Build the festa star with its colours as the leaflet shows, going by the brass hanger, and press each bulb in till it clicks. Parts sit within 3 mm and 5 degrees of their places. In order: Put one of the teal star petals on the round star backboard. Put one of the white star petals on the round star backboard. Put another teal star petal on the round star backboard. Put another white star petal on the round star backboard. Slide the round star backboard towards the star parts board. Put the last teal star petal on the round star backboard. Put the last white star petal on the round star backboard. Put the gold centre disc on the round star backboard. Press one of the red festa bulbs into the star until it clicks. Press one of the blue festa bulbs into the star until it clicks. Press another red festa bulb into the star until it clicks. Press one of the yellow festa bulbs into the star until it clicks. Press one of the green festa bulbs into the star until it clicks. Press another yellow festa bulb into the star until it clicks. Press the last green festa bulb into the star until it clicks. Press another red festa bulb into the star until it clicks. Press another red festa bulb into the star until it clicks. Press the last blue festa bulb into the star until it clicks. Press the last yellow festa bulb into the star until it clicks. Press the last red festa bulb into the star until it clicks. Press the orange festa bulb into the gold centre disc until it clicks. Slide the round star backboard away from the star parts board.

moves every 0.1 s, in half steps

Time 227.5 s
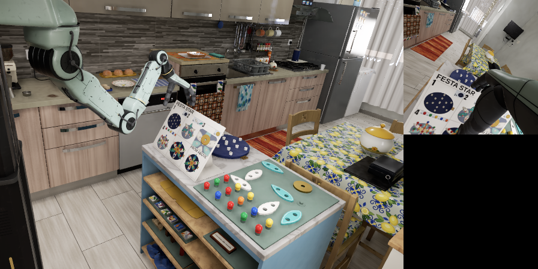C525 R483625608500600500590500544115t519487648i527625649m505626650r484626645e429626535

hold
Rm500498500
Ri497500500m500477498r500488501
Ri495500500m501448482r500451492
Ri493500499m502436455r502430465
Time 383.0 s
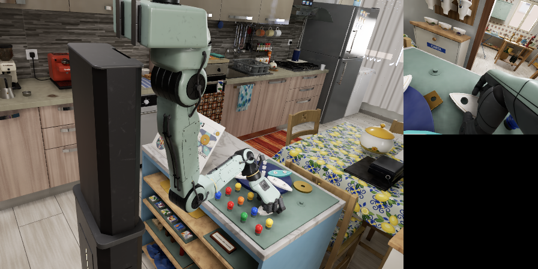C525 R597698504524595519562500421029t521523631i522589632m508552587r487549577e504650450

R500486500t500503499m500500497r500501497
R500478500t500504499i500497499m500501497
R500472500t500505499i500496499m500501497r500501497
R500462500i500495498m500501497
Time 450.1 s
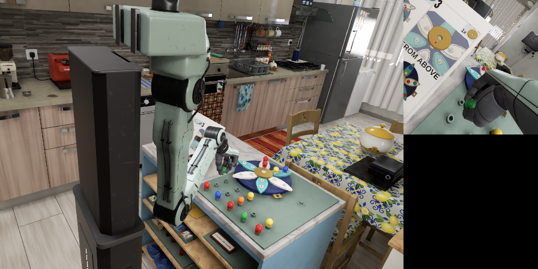C525 R547676539503600504564495576013t520538648i531570650m508569650r487550569e493656439

R584476544500470500500t501515496m499492497
R583486553500468500500t501517495i498492497m499491496r500501498
R577494561500466500500r500501499
R569498570501466498500
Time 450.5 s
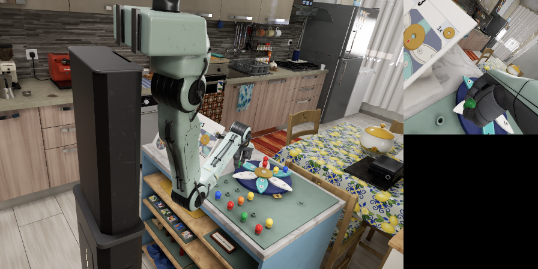C525 R565674551502600504543496590012t520538648i530570650m508569650r487551567e506653455

R560500579503466499500
R550500587503466499500
R543500591501466498500
R530506588501470498500
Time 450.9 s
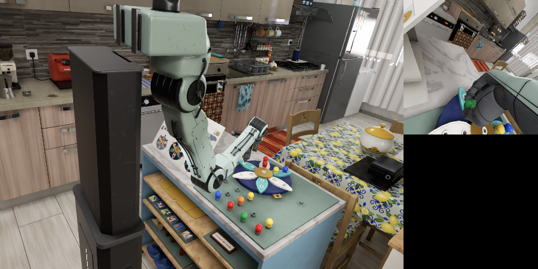C525 R576674571501600504517496598012t520538648i530570650m508569650r487552567e522644472

R519514583503474499500
R510524564503480499500
R503534538503488499500
R499536519
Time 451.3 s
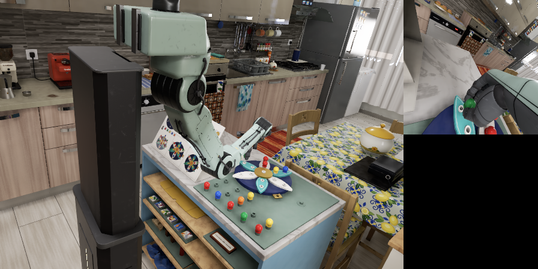C525 R579680583500600504504496600012t520538648i530570650m508569650r487552567e529636483

R497528508
R496518502
R497510498500500500500
hold
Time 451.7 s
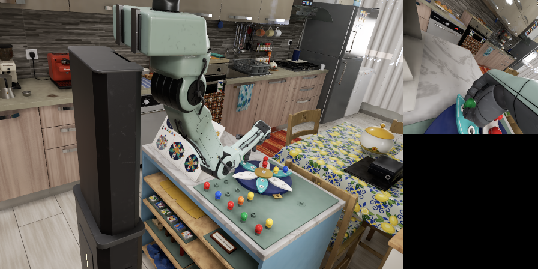C525 R578683583500600505504495600012t520538648i530570650m508569650r487552567e529636483

R500500500t500516495
hold
R499502502
R499504502
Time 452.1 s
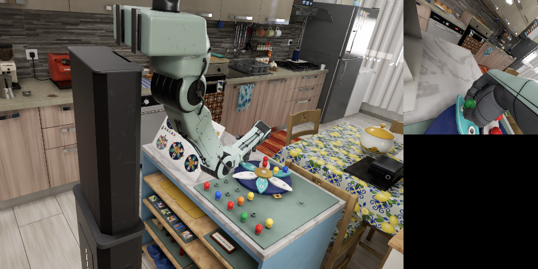C525 R578683583500600505504495600012t519538648i530570650m508569650r487552567e529636483

R501506503
R500506500
R500506500
R500508500
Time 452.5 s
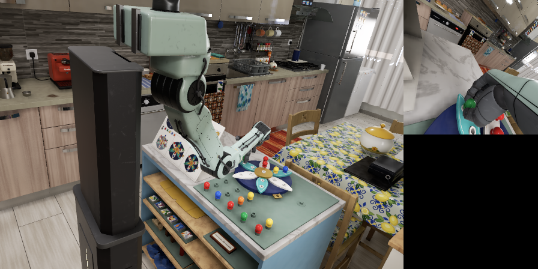C525 R578685584500600505504495600012t519538648i530570650m508569650r487552567e529636483

R500506500
hold
hold
R500508500
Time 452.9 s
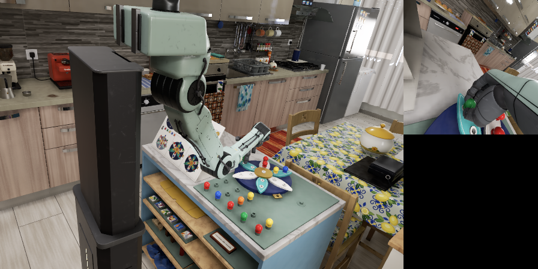C525 R578685584500600505504495600012t519538648i530570650m508569650r487552567e529636483

R500516500
R498522499
R499526497
R499532497
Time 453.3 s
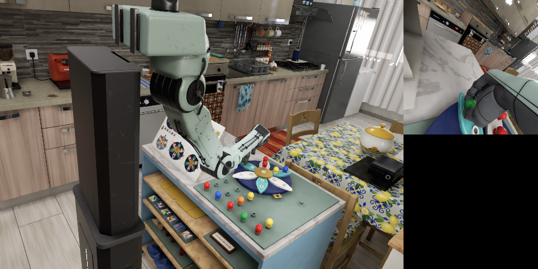C525 R578687584500600506504494600012t519538648i530570649m508568649r487552567e529636483

R501534498
hold
Rt502515496i499493498m500493497
R501522498t501510498i499495499m500495498r500500501
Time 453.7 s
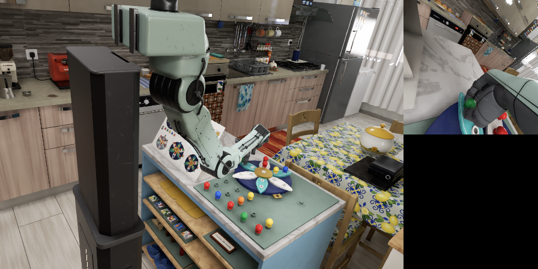C525 R578687584500600505504495600012t520538648i531570649m508568649r487552567e529636483

R499510497t500505499i500498499m500498499r500499503
R498500499t500505499r500498504
R499494497
Rt500507499m500496499r500499503
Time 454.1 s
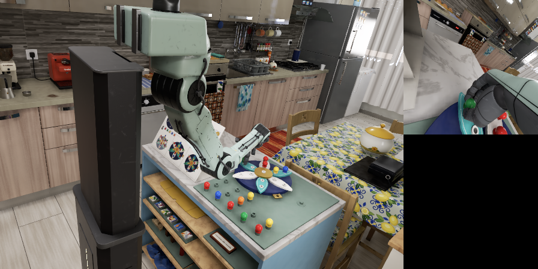C525 R578687583500600505504495600014t520538648i531571649m508569650r487550571e529636483

R500494500i499496499
Rt501508498i499495499m500494498r500500501
R500496500t501509497r500500499
Rt501507498i499496499m500495498
R500498500t500503499i500499499m500499499r500501500
Rt499500500i500501500m500501500r500500501
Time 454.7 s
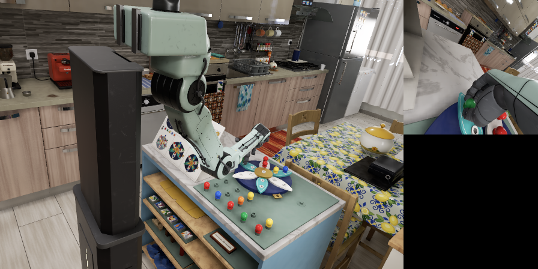C525 R578687584500600505504495600014t520537648i531570650m508569650r487550572e529636483

Rt500499500
R500494500i500501500m500501500
R498484499t500499500i500502500m500502500
R499472497t500498500i500503500m500503500
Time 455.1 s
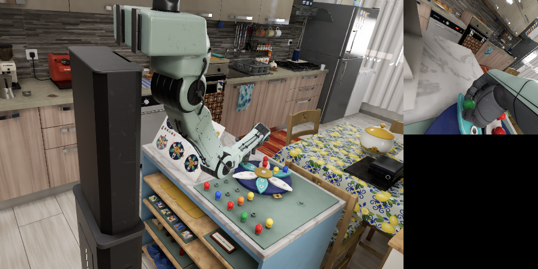C525 R578685584500600505504495600019t520534649i532574650m508572651r487550573e529636483

R501460496t500494500i499507500m500508499r500499502
R499454487500502500500t500492499i499509499m500512498r500499504
R497468457500514500500t500496500i500506500m500508500r500499505
R498488427500524500500t500501500m500503500r500500504
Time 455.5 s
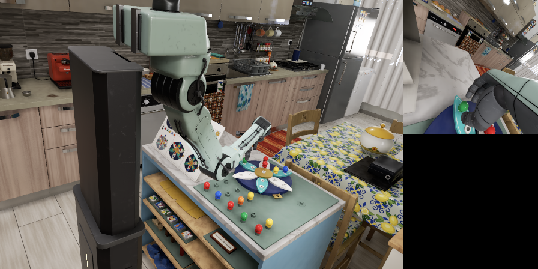C525 R578677579501600505509495599036t519528648i531582650m508583650r487548577e527639480

R497498407500528500500r500500503
R496500398499532502500
R497502397497534501500
R496504398497534501500
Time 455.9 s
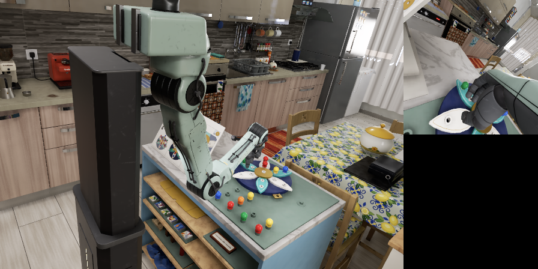C525 R578676558502600506532494594033t520530649i531582650m508583650r487548579e517648464

R497504397497534501500
R497502397497532501500
R497502397497532501500
R497504397497532501500
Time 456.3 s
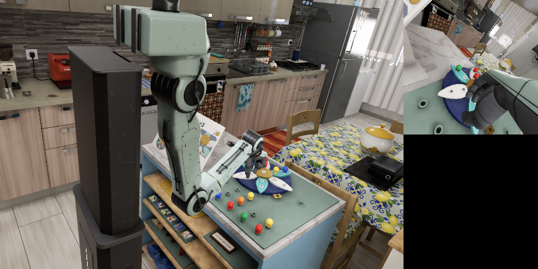C525 R577676535503600505555494583033t520530649i531582650m508583650r487548580e506654449

R497506407497530501500
R498512420497528501500
R499522437497522501500
R498528456498514499500
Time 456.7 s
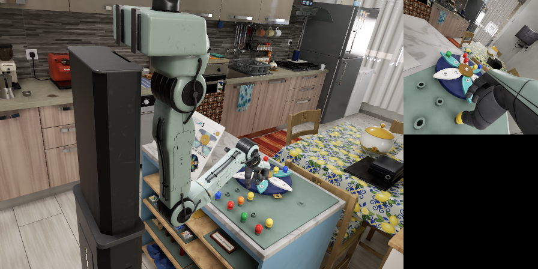C525 R576679517503600504571495570033t520530649i531582650m508583650r487548580e495656439

R498528477
R500522493
R500512500
R500504500
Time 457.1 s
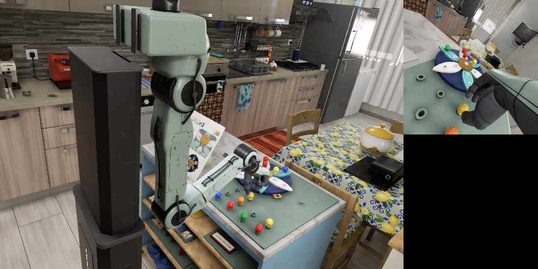C525 R576683514504600504573495568033t520530649i531582650m508583650r487548580e492656436

R500502500500502500500
hold
hold
R500514500
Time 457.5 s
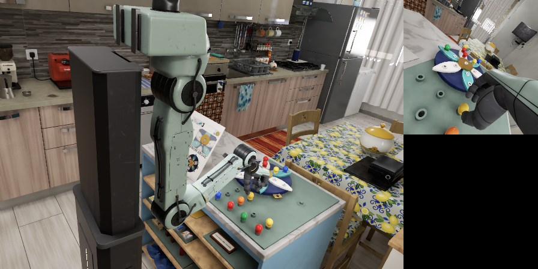C525 R576683514504600504573495568033t520530649i531582650m508583650r487548580e492656436

R500528500
R500534500
R500532500
R500526500
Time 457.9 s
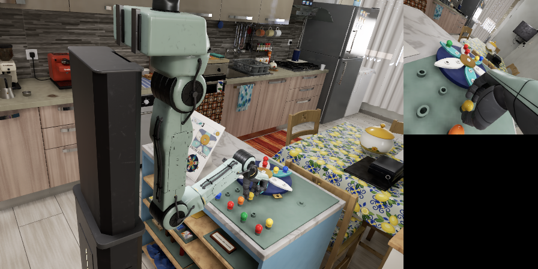C525 R576690514504600503573495568033t520530649i531582650m508583650r487548580e491656435

R500514500
R500506500
hold
hold
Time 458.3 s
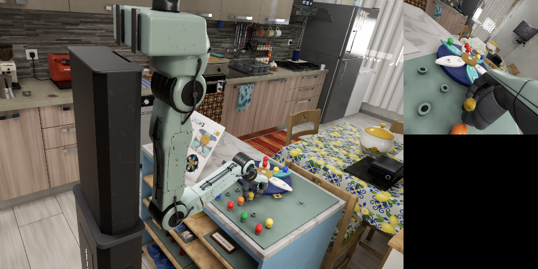C525 R576692514504600504573495568033t520530649i531582650m508583650r487548580e490656435

hold
Rt500503500i499496500m500497500
Rt500505500i499495500m500495500
Ri500495500
Rt500504500i500495500m500495500
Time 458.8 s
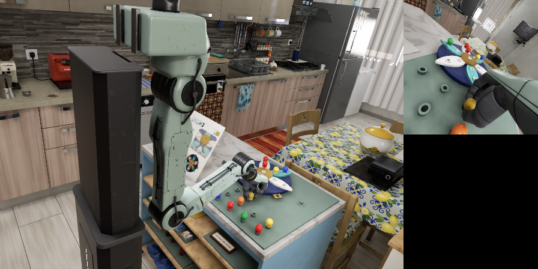C525 R576692514504600504573495568024t520535649i531577650m508578650r487548580e490656435

Rt500504500i500495500m500495500
Ri500495500m500495500
Rt499504500i500495500m500495500
Rt500499500i500499500m500495500
